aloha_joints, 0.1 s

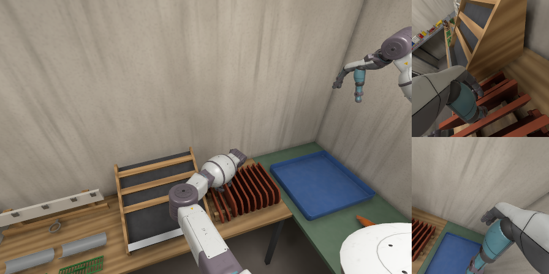R joints 122 52 -68 81 -101 98 -154, 721 -381 764, 0 0 -100, 100 0 0, 119, tips 21 -14 152, 30 130 154, 6 130 155. L joints 92 26 -97 73 73 -98 149, 778 152 153, 4 -23 -97, 17 -96 23, 28, tips 21 -34 153, 30 -82 155, 6 -82 155. Torso joints 555. Base. Camera -31 324 1182, 79 -7 -61, -13 -99 -5
[1.597, 0.447, -1.698, 1.279, 1.281, -1.705, 2.603, 0.24, 0.021, -0.034, 0.153, 0.030, -0.082, 0.155, 0.006, -0.082, 0.155, 2.125, 0.903, -1.192, 1.410, -1.762, 1.704, -2.681, 1.00, 0.021, -0.014, 0.152, 0.030, 0.130, 0.154, 0.006, 0.130, 0.155, 0.555, 0.000, 0.000, 0.000]

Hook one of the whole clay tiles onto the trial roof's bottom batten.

[1.593, 0.446, -1.698, 1.278, 1.277, -1.701, 2.605, 0.24, 0.022, -0.034, 0.153, 0.030, -0.082, 0.155, 0.006, -0.081, 0.154, 2.124, 0.903, -1.192, 1.410, -1.762, 1.704, -2.681, 1.00, 0.021, -0.014, 0.152, 0.030, 0.130, 0.154, 0.006, 0.130, 0.155, 0.555, 0.000, 0.000, 0.000]
